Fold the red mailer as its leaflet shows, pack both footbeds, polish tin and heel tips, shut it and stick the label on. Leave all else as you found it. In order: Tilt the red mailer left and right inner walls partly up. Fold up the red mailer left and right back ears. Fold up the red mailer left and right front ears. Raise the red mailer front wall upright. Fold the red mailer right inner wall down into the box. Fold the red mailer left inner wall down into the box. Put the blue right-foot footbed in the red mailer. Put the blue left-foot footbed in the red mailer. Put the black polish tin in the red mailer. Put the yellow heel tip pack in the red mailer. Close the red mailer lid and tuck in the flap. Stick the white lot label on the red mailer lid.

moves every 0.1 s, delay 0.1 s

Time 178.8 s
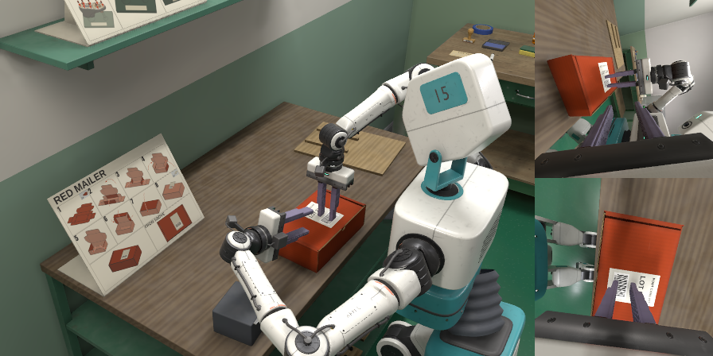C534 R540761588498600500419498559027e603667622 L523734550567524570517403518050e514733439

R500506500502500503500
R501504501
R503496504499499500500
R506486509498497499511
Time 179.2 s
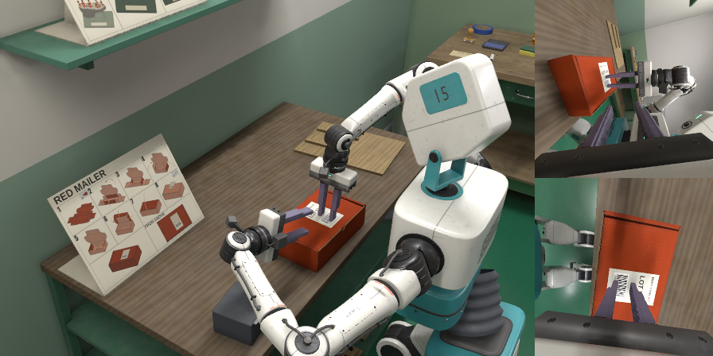C534 R540761588494600502419494558027e605665620 L523735550567524570516403518050e514733439

R509472517498495500500
R513466523497493500524
R517469528497491500500
R519473532497489501518
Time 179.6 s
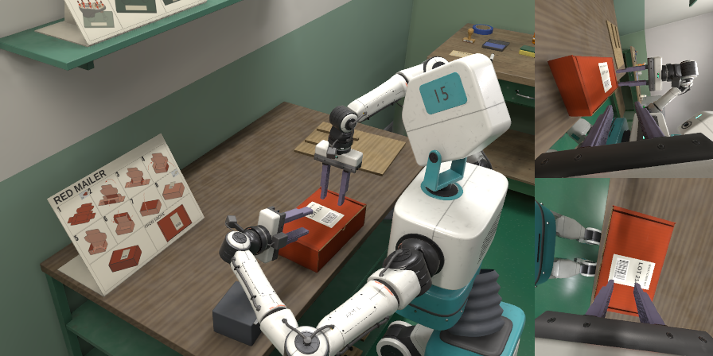C534 R545749597494600498414496551052e614664627 L523734550567524570517403518050e514733439

R520476534497489502500 L500500500
R521478535497489502512
R520479534498489501500
R518481530498490501504e523519523
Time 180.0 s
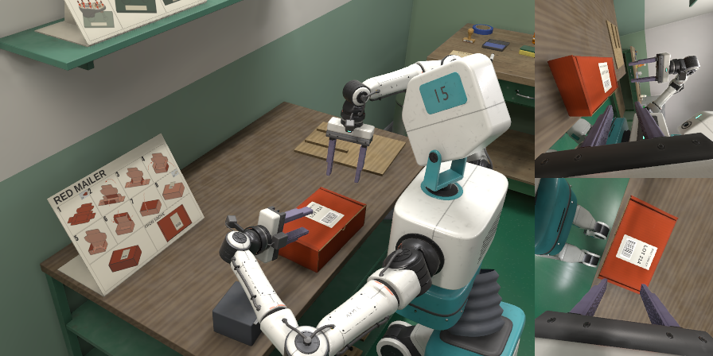C534 R554739611492599492407495536076e629668639 L523734550567524570516403518050e514733439

R513486522498493500500e515517518
R509492515499496500500
R504496506
hold
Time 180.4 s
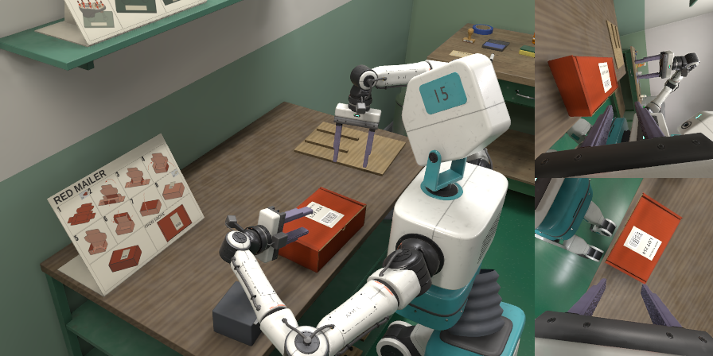C534 R560733620492599488404495528080e637674647 L523734550567524570516403518050e514733439

R499500500
hold
hold
hold
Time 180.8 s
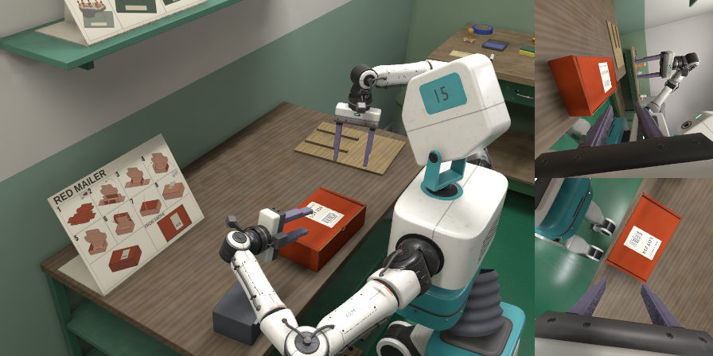C534 R559733620492599489404495528080e637674647 L523734550567524570517403518050e514733439

hold
hold
hold
hold
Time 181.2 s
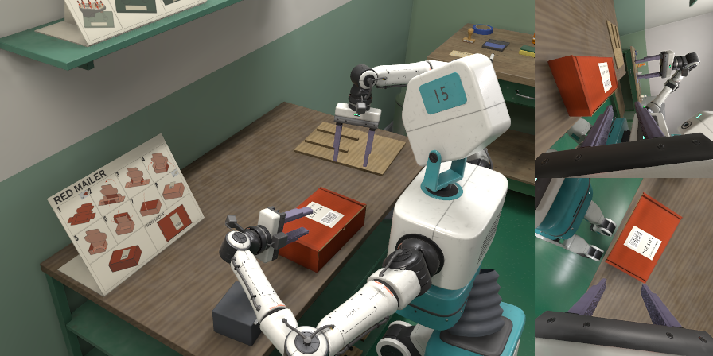C534 R559733620492599489404495528080e637674647 L523734550567524570517403518050e514733439

hold
hold
hold
hold
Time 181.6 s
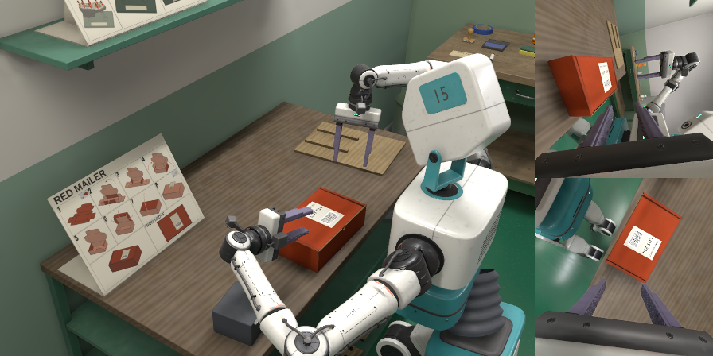C534 R559733620492599489404495528080e637674647 L523734550567524570517403518050e514733439

done
